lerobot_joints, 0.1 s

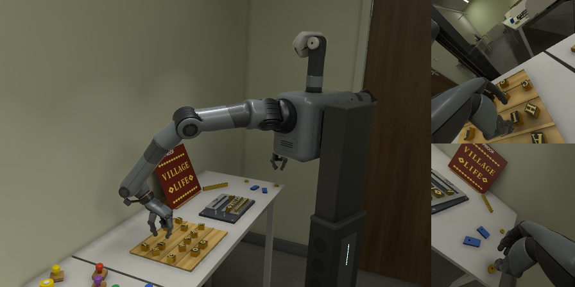R joints 16 91 -63 120 18 -18 60, 458 -313 926, 2 0 -100, 92 40 2, 16, tips 17 31 124, 25 63 125, 6 63 125, -13 41 67. L joints 57 80 -124 61 -35 75 1, 310 530 872, -4 -1 -100, 78 62 -4, 20, tips 17 -21 123, 26 -71 125, 6 -44 75, -13 -40 67. Torso joints 789. Base. Camera -853 1256 1613, 73 -62 -27, -64 -77 2
{"right_j1.pos": 16.3, "right_j2.pos": 91.3, "right_j3.pos": -63.4, "right_j4.pos": 119.8, "right_j5.pos": 17.5, "right_j6.pos": -17.6, "right_j7.pos": 59.9, "right_grip.pos": 16, "right_thumb_x.pos": 16.7, "right_thumb_y.pos": 30.7, "right_thumb_z.pos": 123.9, "right_index_x.pos": 25.0, "right_index_y.pos": 63.0, "right_index_z.pos": 124.7, "right_middle_x.pos": 5.6, "right_middle_y.pos": 62.9, "right_middle_z.pos": 124.8, "right_ring_x.pos": -13.1, "right_ring_y.pos": 40.5, "right_ring_z.pos": 66.8, "left_j1.pos": 57.3, "left_j2.pos": 80.4, "left_j3.pos": -123.6, "left_j4.pos": 60.9, "left_j5.pos": -35.2, "left_j6.pos": 75.3, "left_j7.pos": 1.1, "left_grip.pos": 21, "left_thumb_x.pos": 17.0, "left_thumb_y.pos": -20.8, "left_thumb_z.pos": 123.4, "left_index_x.pos": 25.7, "left_index_y.pos": -71.2, "left_index_z.pos": 124.7, "left_middle_x.pos": 5.6, "left_middle_y.pos": -43.8, "left_middle_z.pos": 75.0, "left_ring_x.pos": -13.1, "left_ring_y.pos": -40.0, "left_ring_z.pos": 66.7, "t1.pos": 789.2, "forward.pos": 0.0, "left.pos": 0.0, "turn_left.pos": 0.0}

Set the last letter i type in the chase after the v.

{"right_j1.pos": 16.3, "right_j2.pos": 91.3, "right_j3.pos": -63.5, "right_j4.pos": 119.8, "right_j5.pos": 17.5, "right_j6.pos": -17.6, "right_j7.pos": 59.9, "right_grip.pos": 16, "right_thumb_x.pos": 16.8, "right_thumb_y.pos": 30.8, "right_thumb_z.pos": 123.9, "right_index_x.pos": 24.9, "right_index_y.pos": 63.1, "right_index_z.pos": 124.7, "right_middle_x.pos": 5.6, "right_middle_y.pos": 63.0, "right_middle_z.pos": 124.8, "right_ring_x.pos": -13.3, "right_ring_y.pos": 40.5, "right_ring_z.pos": 66.2, "left_j1.pos": 54.4, "left_j2.pos": 77.1, "left_j3.pos": -123.1, "left_j4.pos": 57.3, "left_j5.pos": -33.6, "left_j6.pos": 74.6, "left_j7.pos": -0.4, "left_grip.pos": 21, "left_thumb_x.pos": 17.0, "left_thumb_y.pos": -20.7, "left_thumb_z.pos": 123.4, "left_index_x.pos": 26.4, "left_index_y.pos": -71.1, "left_index_z.pos": 124.7, "left_middle_x.pos": 5.6, "left_middle_y.pos": -43.8, "left_middle_z.pos": 74.6, "left_ring_x.pos": -13.2, "left_ring_y.pos": -39.9, "left_ring_z.pos": 66.7, "t1.pos": 789.2, "forward.pos": 0.0, "left.pos": 0.0, "turn_left.pos": 0.0}
